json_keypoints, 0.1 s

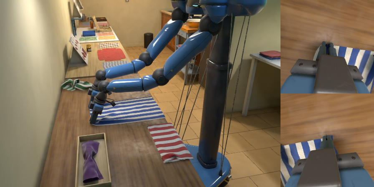R 720 -94 818, 40 1 -92, 3 -100 0, 3. L 712 100 818, 40 2 -92, 4 -100 0, 13. Base. Camera 662 1318 1540, -18 -89 -42, -98 20 -2
{"right": {"points": [671.7, -95.6, 928.3, 719.2, -83.1, 818.2, 719.8, -105.6, 818.2]}, "left": {"points": [664.0, 97.7, 928.4, 712.2, 83.4, 818.2, 711.0, 116.4, 818.3]}, "base": [0.0, 0.0, 0.000]}

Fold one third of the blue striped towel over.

{"right": {"points": [672.0, -95.5, 926.0, 719.1, -82.3, 815.8, 719.8, -106.2, 815.8]}, "left": {"points": [664.3, 97.6, 926.0, 712.4, 84.8, 815.7, 711.3, 114.8, 815.9]}, "base": [0.1, 0.0, 0.000]}
